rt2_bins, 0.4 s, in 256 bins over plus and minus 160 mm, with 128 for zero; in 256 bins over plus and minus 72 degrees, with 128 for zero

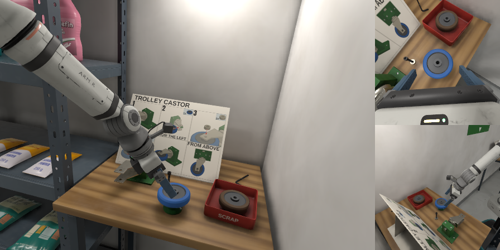R 580 -135 104, 46 -26 -85, -49 -87 0, 110. Base. Camera 148 -485 469, 79 53 -32, 58 -81 10

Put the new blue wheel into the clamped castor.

0 133 125 120 128 128 128 0 128 128 128
